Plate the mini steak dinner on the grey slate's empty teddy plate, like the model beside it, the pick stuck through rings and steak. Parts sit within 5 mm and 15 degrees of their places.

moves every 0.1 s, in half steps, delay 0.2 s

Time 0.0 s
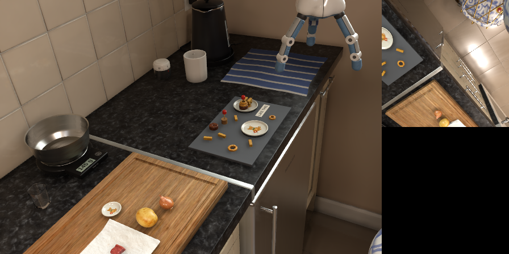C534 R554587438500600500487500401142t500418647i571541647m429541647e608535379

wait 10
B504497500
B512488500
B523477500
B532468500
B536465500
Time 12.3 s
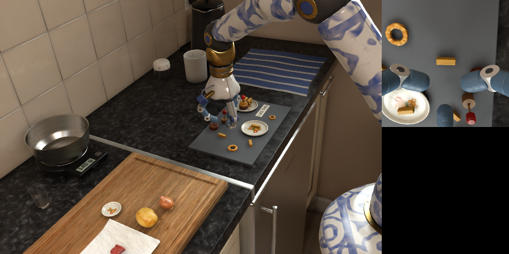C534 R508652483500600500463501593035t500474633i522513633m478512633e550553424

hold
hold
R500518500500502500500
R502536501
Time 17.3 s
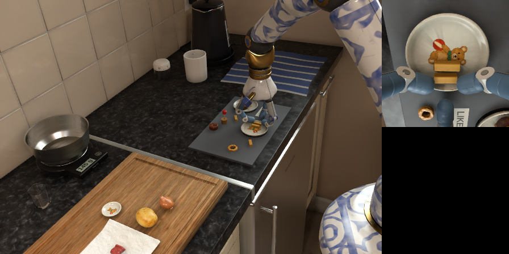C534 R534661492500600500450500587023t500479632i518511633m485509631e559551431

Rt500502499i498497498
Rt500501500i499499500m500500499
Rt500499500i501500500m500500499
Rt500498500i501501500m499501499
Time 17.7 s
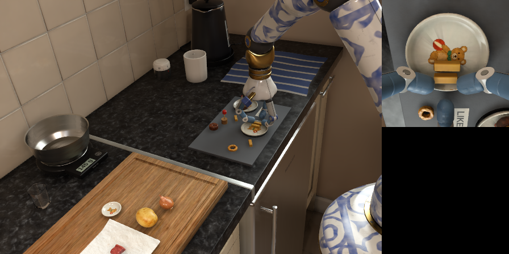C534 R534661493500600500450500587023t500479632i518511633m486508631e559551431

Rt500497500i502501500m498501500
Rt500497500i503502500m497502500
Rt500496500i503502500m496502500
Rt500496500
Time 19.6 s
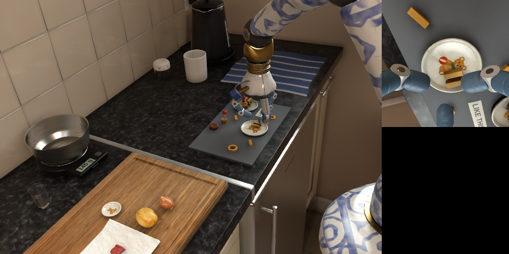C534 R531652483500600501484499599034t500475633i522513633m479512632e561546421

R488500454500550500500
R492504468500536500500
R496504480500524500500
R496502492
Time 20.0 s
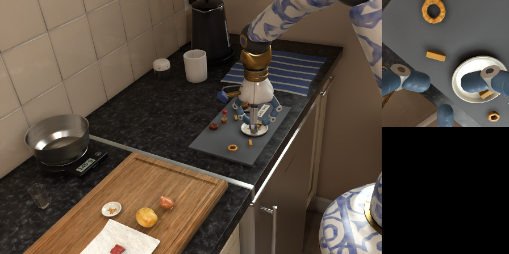C534 R528652472500600500527500596035t500475633i522513633m478513633e562543413

R499500497
R500500500498500499500
hold
hold
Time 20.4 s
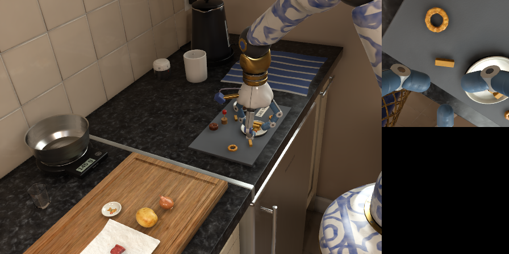C534 R527652469500600500537500593035t500475633i522513633m478513633e562543412

R500518500
R501536498
R501540498
R500534500
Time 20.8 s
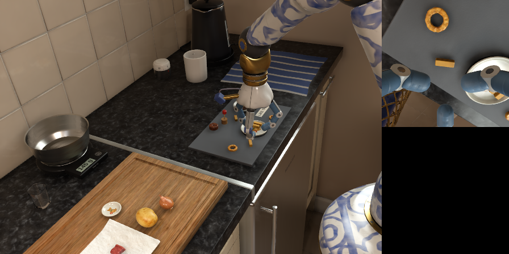C534 R527654469500600500538500593035t500475633i522513633m478513633e561543412

R502524501
R500514500
R500506500
hold
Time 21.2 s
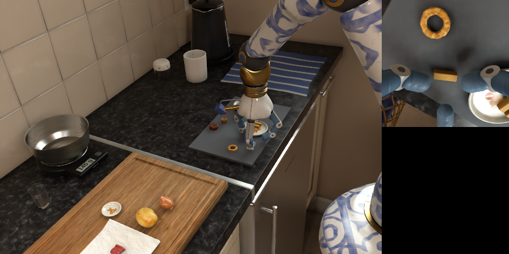C534 R527661469500600500537500593035t500475633i522513633m478513633e557546415

hold
hold
Rt500505500i496497500m505497500
hold
Rt500500499i500499500m501500500
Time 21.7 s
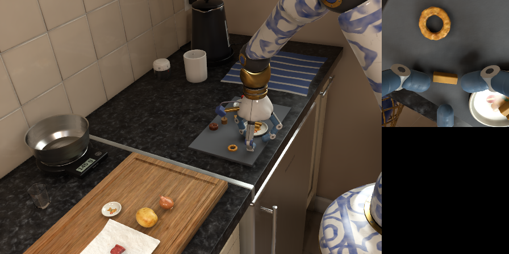C534 R527662469500600500537500593034t500475633i522513633m478513633e557546415

Rt500502499i497498498m503498498
Rt500503498i495497497m504498497
hold
hold
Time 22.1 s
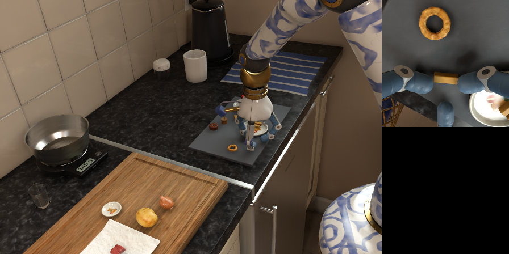C534 R527662469500600500537500593027t500478632i519511632m482510632e557546415

Rt500504498i497496498
Rm501499500
hold
R500494500
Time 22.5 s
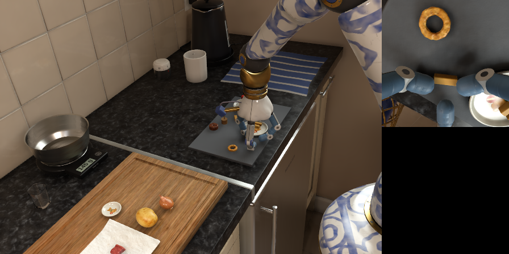C534 R527662469500600500537500593023t500479632i517511632m485509630e557546415

R500484500
R503470509500508500500
R506458525500522500500
R511456544500538500500
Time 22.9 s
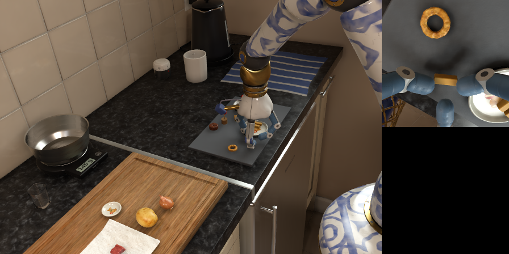C534 R527660469500600500538500593022t500479632i517511632m486508630e558545414

R514466559500554500500
R515480564500560500500i498495498
R514492559501554498500
R511500548501542498500
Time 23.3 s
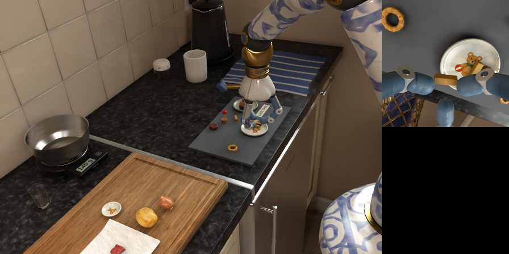C534 R530651479500600500565500576022t500479632i517511632m486508630e558545415

R508504532500528500500
R505504516502516501500
R503502505t500503499i499495499
hold
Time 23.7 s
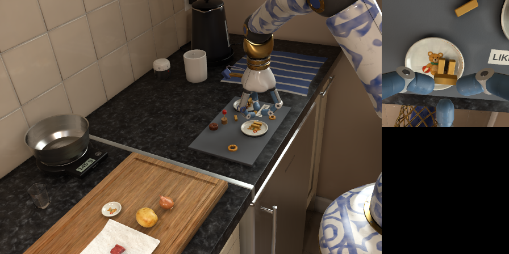C534 R532651488500600500583500556022t500479632i517511632m486508630e554549420

hold
R498512499500496500500i498497499m499501501
R496524499t500502498i498498498m498501501
R498528499500496500500t500502499
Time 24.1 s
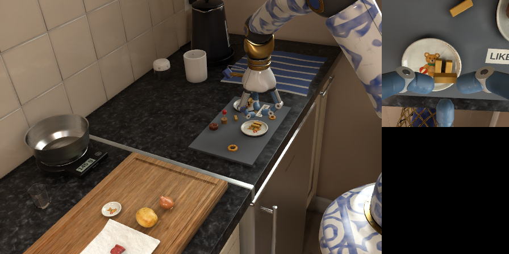C534 R532652488500600500584500555022t500479633i518510633m486508630e554549420

R500524500t500501499i499499499m498501501
R500516500t500502499i498498498m500501500
R500510500t500503498i496497497m502499499
R500506500i495496497
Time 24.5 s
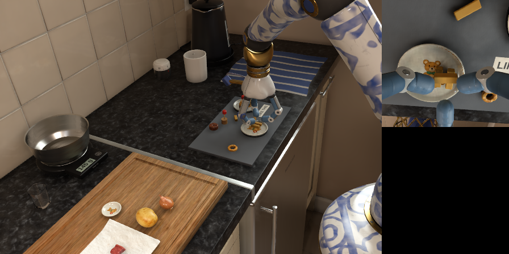C534 R532657488500600500582500557024t500479632i518511633m484509631e552551422

R500504500t500504498m502498499
hold
hold
Rt500503499i498496498
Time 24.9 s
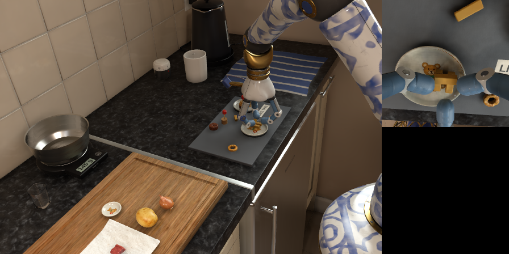C534 R532659488500600500582500557022t500479632i517511632m486508630e551552423

Rt500501500i499499500
Rt500499500i501500500m499501500
Rt500498500i501501500m498501500
Rt500497500i502501500m497502500
Rt500496500i504502500m494504501
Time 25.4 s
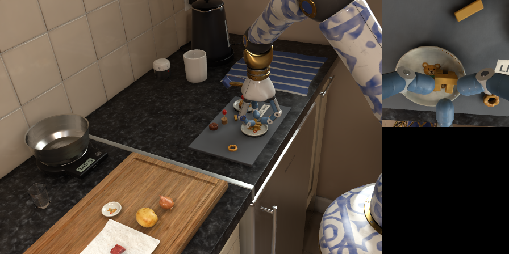C534 R532659488500600500582500557022t500479632i517512632m486507630e551552422

Rm494504502
Ri503500500m495503502
hold
hold
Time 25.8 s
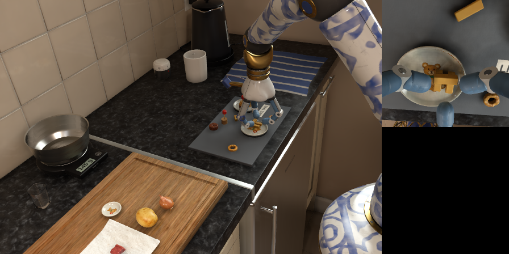C534 R532659488500600500582500557031t500475632i520513632m481511631e551552422

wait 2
R500490500
R499482502500498500500
R490472511500488500500
R480468523500476500500
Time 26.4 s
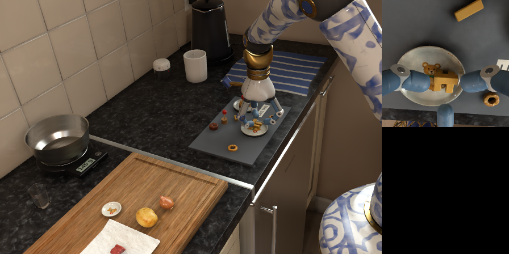C534 R532658488500600500582500557034t500475632i522512632m479512632e551551422

R470476534500464500500
R463486542500456500500
R463496542500456500500
R469500536499462502500
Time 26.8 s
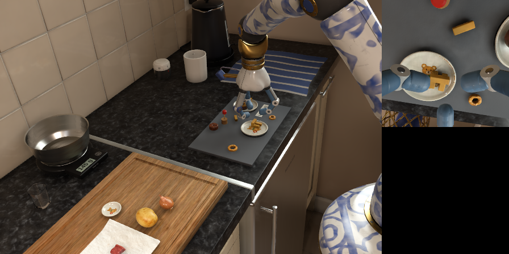C534 R528652493500600500572500569034t500475632i522512632m479512632e552552424

R477504524499472502500
R487504515500484500500
R494504506500492500500
hold
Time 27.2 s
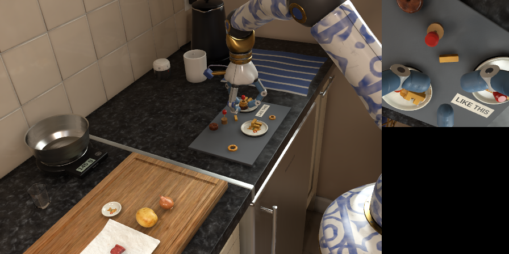C534 R521652500500600500550500586034t500475632i522512632m479512632e549557431

hold
hold
R500518500
R502534501
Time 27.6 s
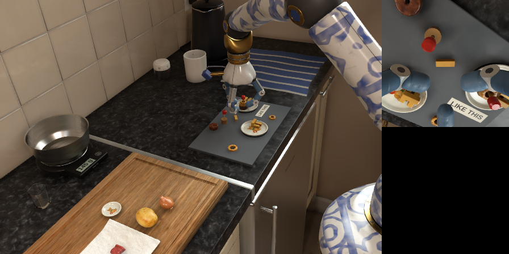C534 R520653501500600500547500588034t500475632i522512632m479512632e548558432

R502540501
R500532500
R500524500
R500516500
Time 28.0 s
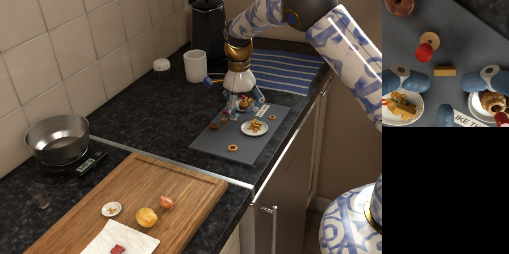C534 R521659501500600499547500588034t500475632i522512632m479512632e547560433

hold
hold
hold
hold
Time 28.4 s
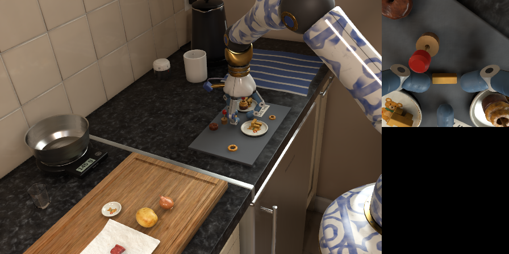C534 R521662501500600500547500588034t500475632i522512632m479512632e546561434

Rt500504500i498499500m502499500
Rt500505500i496498500m504498500
hold
Rt500501499i498499499m501499499
Rt500502499i496498498m503498498
Rm503498498
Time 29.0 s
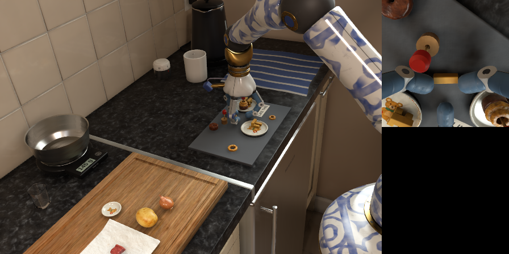C534 R521662501500600500547500588027t500479632i519511633m482511632e546561434

Rt500503499i497497498
Rm502499499
R500498500t500504499m502499500
R500490500i497496498
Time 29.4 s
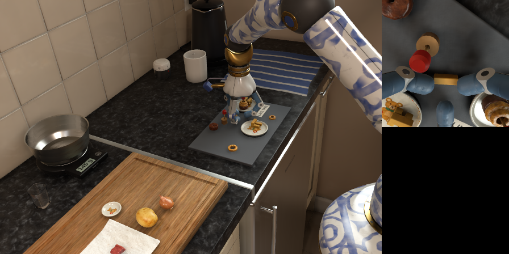C534 R521662501500600500547500588024t500479632i518511632m484509630e546561434

R503480499t500504498
R513464487500512500500
R525454475500528500500t500503498i497496499e513468462
R539458460500544500500i498496499m499500501
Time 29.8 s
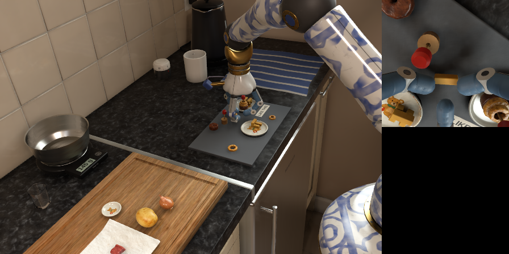C534 R521660501500600500547500588022t500480633i518512632m486508630e547560433

R548470451500556500500t500502499i499496499m499501501
R550484451499554497500t500501499i499497499m498501501
R544494458499548497500i499497499
R529502470499534497500i499498499m498501501
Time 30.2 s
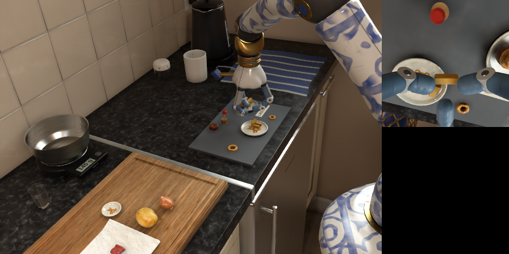C534 R528652493499600500571500571022t500480632i518511633m486508631e551552424

R519504481498520499500
R509504492500510500500
Rt500502499i497497498m501499499
Rt500503499i497496498m502499499
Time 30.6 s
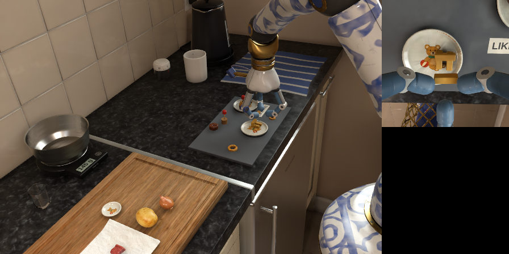C534 R535651486500600500587500550024t500480632i519511633m484509632e555548419

hold
R500502500i496496497m502499499
R500512500
R498524499500502500500i497496498
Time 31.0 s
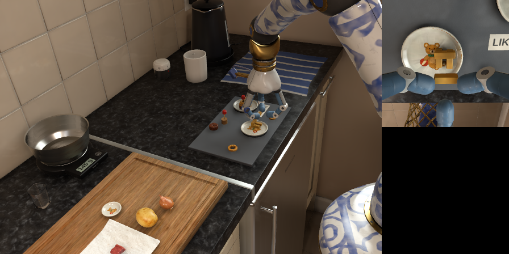C534 R535652486500600500587500549023t500480633i518511633m485509631e555548418

R498528499t500502499i498497499m499501501
R499524497500502500500
R501516498i499497499m498501501
R500510500i499498499
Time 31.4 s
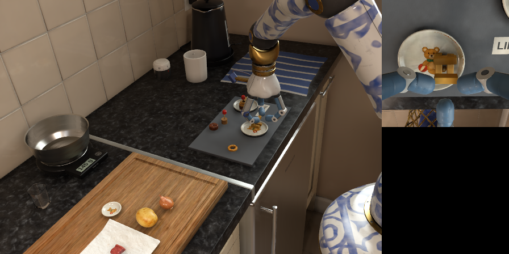C534 R535656486500600500588500548022t500480633i518511633m486508631e553549420

R499506502t500501499
R500504500
hold
Rt500502499i498498499
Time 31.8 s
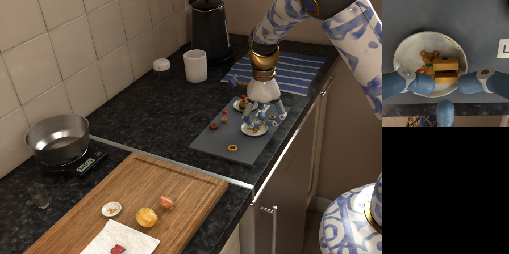C534 R535659486500600500588500547024t500480633i519511633m484509632e552550420

Rt500503499i497497498m501500500
Rm501499499
hold
hold
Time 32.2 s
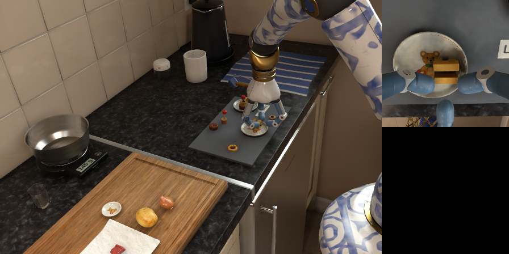C534 R535659486500600500588500547024t500480633i519511633m484509632e552550420

Rt500502499i498497498
Rt500501499i499499499
Rt500499500i501500500
Ri501501500m499501500
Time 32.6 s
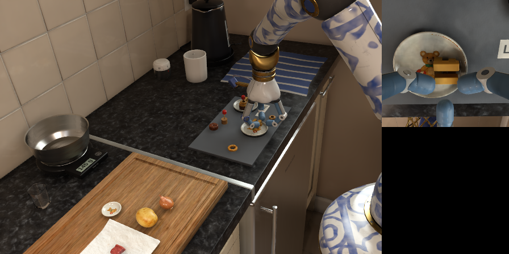C534 R535659486500600500588500547023t500480633i518511633m485508631e552550420

Rt500498500i502501500m498502500
Rt500497500i503502500m497502500
Rt500496500m495503501
Rm495503502
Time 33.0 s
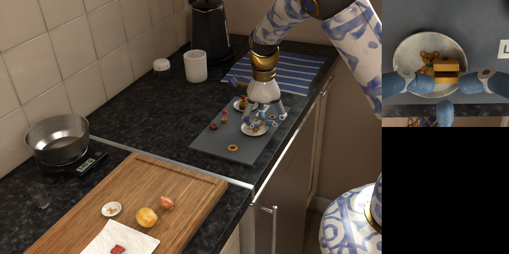C534 R535659486500600500588500547025t500479633i519512633m484509631e552550420

Rt500498500i501500500
hold
hold
hold
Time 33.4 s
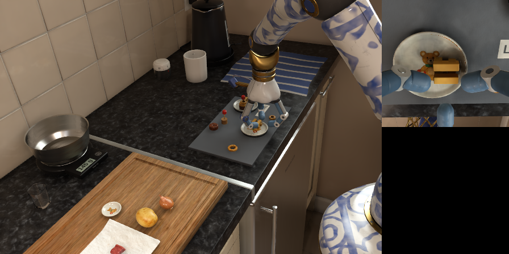C534 R535659486500600500588500547033t500475633i522513633m479512632e552550420

R500490500
R497480501
R482466503500498500500
R462460506500494500500m499500500
R436466508500488500500
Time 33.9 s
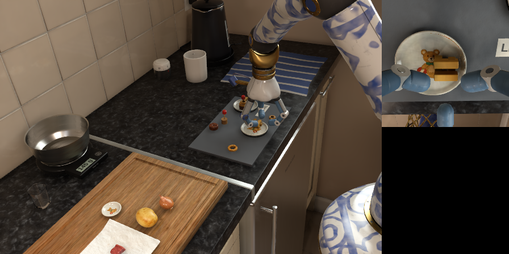C534 R535657486500600500588500547034t500475633i522513633m479512633e552550420

R416476512500486500500
R403486514500486500500
R403496514500486500500
R413504513500486500500
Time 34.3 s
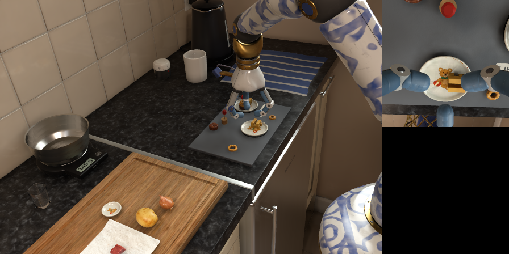C534 R522650488500600500584500554035t500474633i522513633m478512633e549552419

R429508512499488502500
R451512507499492502500
R473512504
R487508502501498503500
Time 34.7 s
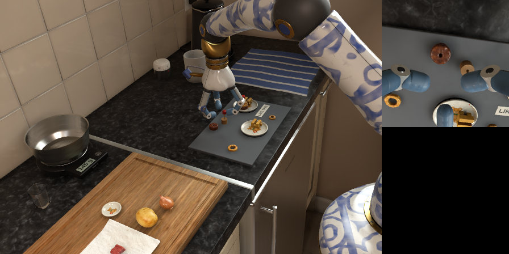C534 R504650491501600500579500562035t500474633i522513633m478512633e540560423

R497502501
hold
R500498500500500500500
R500500500
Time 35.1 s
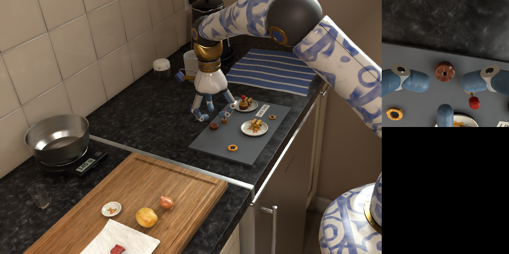C534 R500652491500600500577500563035t500474633i522513633m478512633e539562424

R500504500
R503518499
R501534498
R501538498
